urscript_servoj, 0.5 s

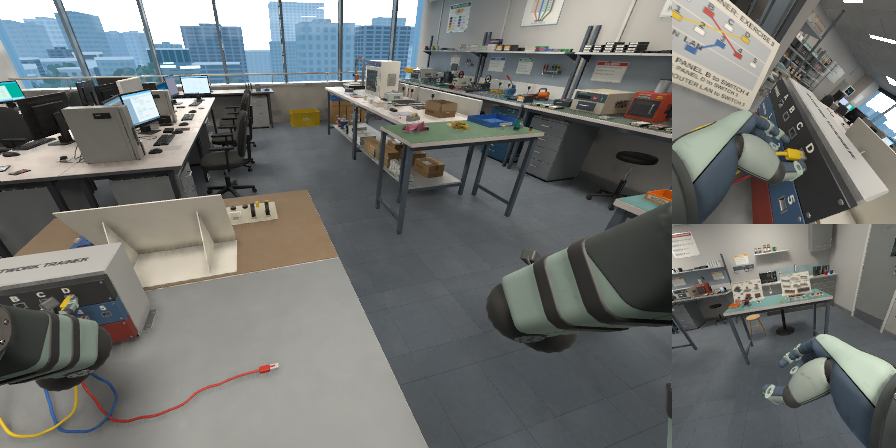R joints 157 8 -7 131 53 18 117, 451 -465 1126, 77 -31 -56, -38 -93 -1, 19, tips 13 17 104, 13 61 105, 5 36 62, -8 34 56. L joints 123 10 -7 93 39 40 130, 645 460 1072, 99 8 -10, 10 -97 20, 19, tips 13 -17 104, 13 -61 105, 6 -36 62, -8 -33 57. Torso joints 760. Base. Camera 144 -15 1517, 84 -15 -52, -17 -99 0
servoj([2.7371, 0.1425, -0.1196, 2.2852, 0.9252, 0.3080, 2.0493]) # right
rq_move(195) # right
set_thumb([0.013, 0.017, 0.104]) # right
set_index([0.013, 0.061, 0.105]) # right
set_middle([0.005, 0.036, 0.062]) # right
set_ring([-0.008, 0.034, 0.056]) # right
servoj([2.1508, 0.1781, -0.1211, 1.6283, 0.6777, 0.7025, 2.2696]) # left
rq_move(195) # left
set_thumb([0.013, -0.017, 0.104]) # left
set_index([0.013, -0.061, 0.105]) # left
set_middle([0.006, -0.036, 0.062]) # left
set_ring([-0.008, -0.033, 0.057]) # left
set_torso([0.760])
set_base([0.000, 0.000, 0.0000])

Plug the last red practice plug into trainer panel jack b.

servoj([2.7337, 0.1420, -0.1185, 2.2816, 0.9252, 0.3065, 2.0489]) # right
rq_move(194) # right
set_index([0.012, 0.062, 0.105]) # right
set_middle([0.005, 0.037, 0.062]) # right
servoj([2.2976, 0.1362, -0.1928, 1.9647, 0.5776, 0.9406, 2.2067]) # left
rq_move(194) # left
set_thumb([0.013, -0.017, 0.105]) # left
